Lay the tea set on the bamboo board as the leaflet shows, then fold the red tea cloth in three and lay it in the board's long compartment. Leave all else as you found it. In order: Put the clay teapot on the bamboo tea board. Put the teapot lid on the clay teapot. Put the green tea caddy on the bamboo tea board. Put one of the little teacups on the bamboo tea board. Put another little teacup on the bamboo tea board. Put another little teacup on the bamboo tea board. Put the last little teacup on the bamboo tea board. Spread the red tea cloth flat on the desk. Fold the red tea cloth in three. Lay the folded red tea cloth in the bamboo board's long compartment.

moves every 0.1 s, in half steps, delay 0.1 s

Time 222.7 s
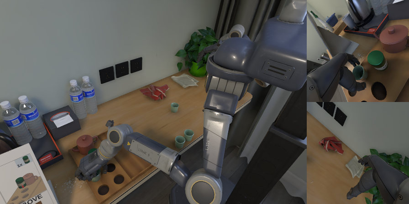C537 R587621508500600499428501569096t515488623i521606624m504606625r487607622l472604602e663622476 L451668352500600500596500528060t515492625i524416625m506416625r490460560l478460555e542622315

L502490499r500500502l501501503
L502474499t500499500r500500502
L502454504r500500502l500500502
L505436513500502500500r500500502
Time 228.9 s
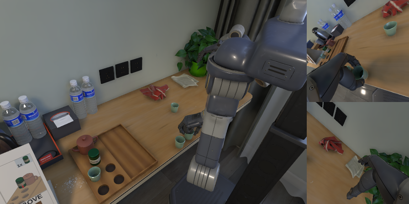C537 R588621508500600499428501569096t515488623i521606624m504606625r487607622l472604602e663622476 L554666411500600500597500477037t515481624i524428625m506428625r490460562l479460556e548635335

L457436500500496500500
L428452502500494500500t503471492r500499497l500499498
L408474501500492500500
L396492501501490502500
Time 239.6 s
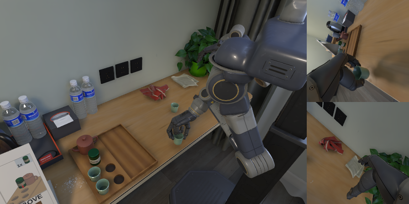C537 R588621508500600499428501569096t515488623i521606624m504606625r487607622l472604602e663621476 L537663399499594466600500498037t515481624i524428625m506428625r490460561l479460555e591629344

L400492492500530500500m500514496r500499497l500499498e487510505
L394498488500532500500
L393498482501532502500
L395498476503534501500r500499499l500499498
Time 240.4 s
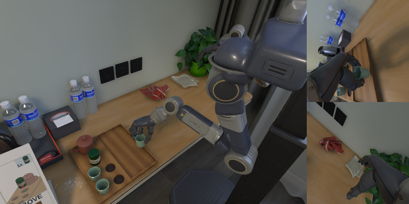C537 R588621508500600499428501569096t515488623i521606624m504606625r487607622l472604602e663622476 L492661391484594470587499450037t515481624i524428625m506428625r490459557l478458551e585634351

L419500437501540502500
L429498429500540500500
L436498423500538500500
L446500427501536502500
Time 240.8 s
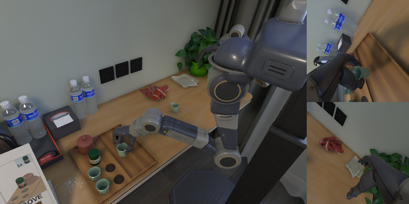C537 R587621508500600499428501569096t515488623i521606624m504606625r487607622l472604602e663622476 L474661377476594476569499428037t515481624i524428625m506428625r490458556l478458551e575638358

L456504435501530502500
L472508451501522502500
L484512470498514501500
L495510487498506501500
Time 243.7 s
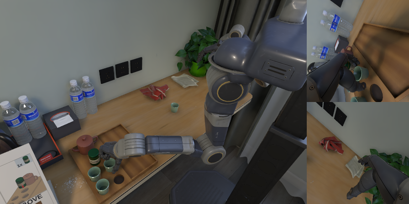C537 R587621508500600499428501569096t515488623i521606624m504606625r487607622l472604602e663622476 L465667364470594482552500415062t515492624i524415625m506415625r490460563l479461558e562641364

L528454532503510494500r500500502l500500501
L541462553506514490500
L553482569507520487500
L561496581508526485500r500500501
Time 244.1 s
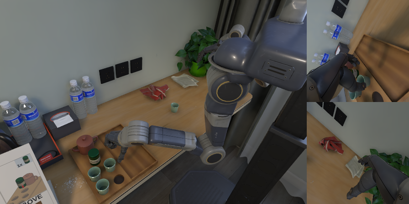C537 R587621508500600499428501569096t515488623i521606624m504606625r487607622l472604602e663622476 L472658373474596487545500411062t515492624i524415625m506415625r490460565l479461560e562641364

L562498583507526483500
L560498584507526483500
L560500584505526484500
L560500584505526484500
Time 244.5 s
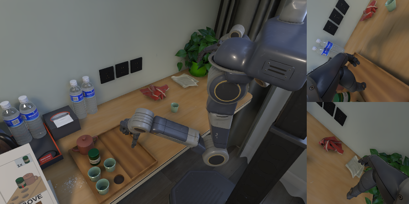C537 R587621508500600499428501569096t515488623i521606624m504606625r487607622l472604602e663622476 L486658392485599496526500403062t515492624i524415625m506415625r490460566l479461560e565640362

L560498584504526482500
L558498585504526482500
L558500585502526483500
L559500586502526483500
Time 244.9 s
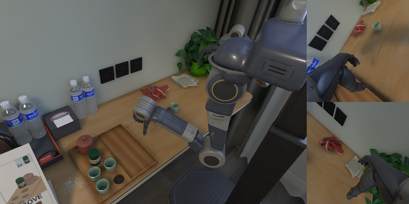C537 R588621508500600499428501569096t515488623i521606624m504606625r487607622l472604602e663622476 L500658411497600500506500400062t515492624i524415625m506415625r490460566l479461560e563640360

L559498586501526481500
L560500584500524482500
L560500584498524483500
L561498585498526483500
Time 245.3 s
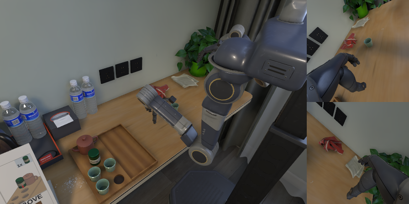C537 R587621508500600499428501569096t515488623i521606624m504606625r487607622l472604602e663622476 L513659431510599498487499401062t515492624i524415625m506415625r490460566l479461560e556641363

L559498586498526483500
L559500586498526483500
L559500586498524483500
L556500581496522484500e451482553
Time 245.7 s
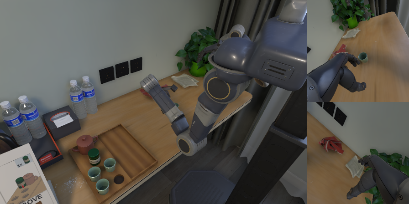C537 R587621508500600499428501569096t515488623i521606624m504606625r487607622l472604602e663622476 L527659450522597491467499406062t515492624i524415625m506415625r490460566l479461560e546639372

L550500573495522487500
L539502556497518490500
L527504538499510494500
L513506520500504496500
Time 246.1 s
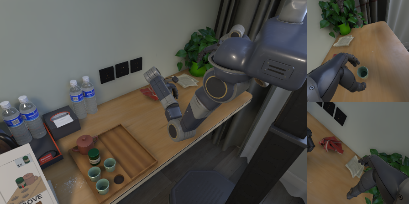C537 R588621508500600499428501569096t515488623i521606624m504606625r487607622l472604602e663622476 L538659464529594484453499412062t515492624i524415625m506415625r490460566l479461560e537635383

L506502506
hold
hold
hold
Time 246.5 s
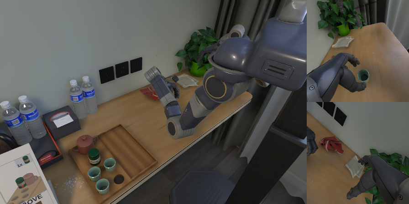C537 R588621508500600499428501569096t515488623i521606624m504606625r487607622l472604602e663622476 L539660466530594483452500412062t515492624i524415625m506415625r490460566l479461560e536634386

hold
hold
L498500496
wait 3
L503510496
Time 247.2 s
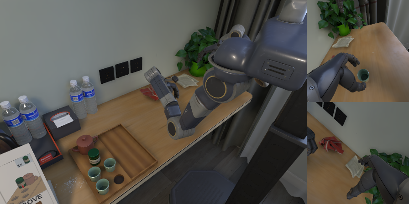C537 R588621508500600499428501569096t515488623i521606624m504606625r487607622l472604602e663622476 L539660466530594483452500412062t515492624i524415625m506415625r490460566l479461560e536634385

L504524495
L506534494
L506538494
L506534494
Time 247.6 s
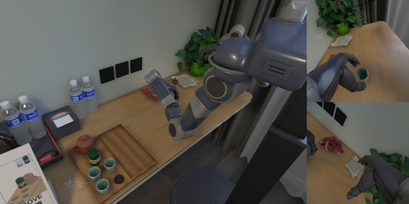C537 R588621508500600499428501569096t515488623i521606624m504606625r487607622l472604602e663622476 L539664466530594483452500412062t515492624i524415625m506415625r490460566l479461560e537635384

L504524495
L503512496
hold
hold
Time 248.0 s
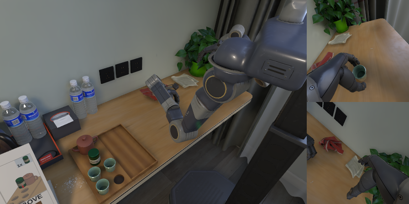C537 R588621508500600499428501569096t515488623i521606624m504606625r487607622l472604602e663622476 L540670465530594483452500412062t515492624i524415625m506415625r490460566l479461560e538636383

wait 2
Lt500495500i500505500m500505500
hold
Lt500495500i500505500m500505500
Lt500496500i500505500m500505500
Lt500496500i500505500m500505500
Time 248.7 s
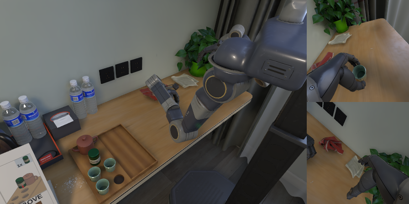C537 R588621508500600499428501569096t515488623i521606624m504606625r487607622l472604602e663622476 L540670465530594483452500412054t515488624i524419625m506419625r490460566l479461560e538636383

Lt500496500i500505500m500505500
Lt500496500i500505500m500505500
Lt500496500i500505500m500505500
Lt500501500i500501500m500505500
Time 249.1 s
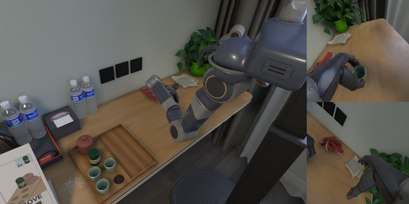C537 R588621508500600499428501569096t515488623i521606624m504606625r487607622l472604602e663622476 L540670465530594483452500412043t515484624i524425625m506425625r490460566l479461560e538636383

Lt500496499i500502499m500502499
Lt501484497i499507498m500506497r500499498l500499498
Lt502473493i499512497m500510496r500500497l501500497
L501490497t502471493i499514497m499512496l501500497
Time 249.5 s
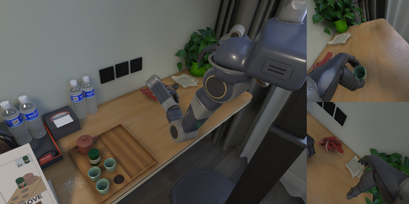C537 R588621508500600499428501569096t515488623i521606624m504606625r487607622l472604602e663622476 L540670465530594483452500412040t515483624i524427625m506428625r490460566l479461559e538636383

L501474497i498515497m499513496r500500497l501500497
L493456488502504499500t502472493r500500497
L484446470500508500500l500500498
L472454447500514500500r500500497l500500498
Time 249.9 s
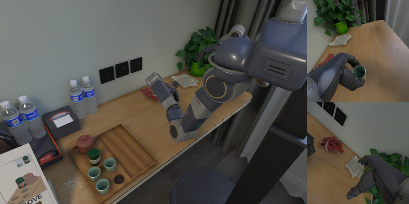C537 R588621508500600499428501569096t515488623i521606624m504606625r487607622l472604602e663622476 L540665464530594484451500413037t515481624i524428625m505429625r491460562l479461555e538636383

L458476425500520500500
L451494411500524500500r499499497l500499498
L449500407500524500500
L451500413500524500500
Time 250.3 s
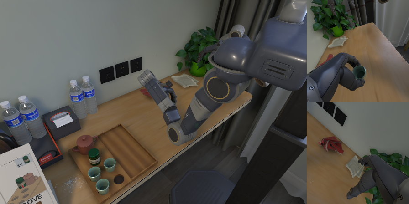C537 R588621508500600499428501569096t515488623i521606624m504606625r487607622l472604602e663622476 L533659452528594481442500419037t515481624i523428625m505429625r491460559l479461553e536636379

L458500425499522498500r500499499l500499499
L462498432497518499500e463494465
L462498432498518501500e440486439
L459500427500520500500r500499499l500499499e435478428
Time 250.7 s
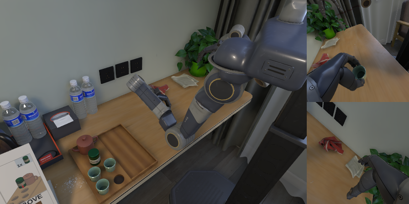C537 R588621508500600499428501569096t515488623i521606624m504606625r487607622l472604602e663622476 L522659433524594476428501430037t515481624i523428625m505429625r490459557l478459552e532636373

L457502423500520500500e436472425
L453502416500522500500e436464423
L452500410497524499500e438456422
L450500406497524499500e444450423
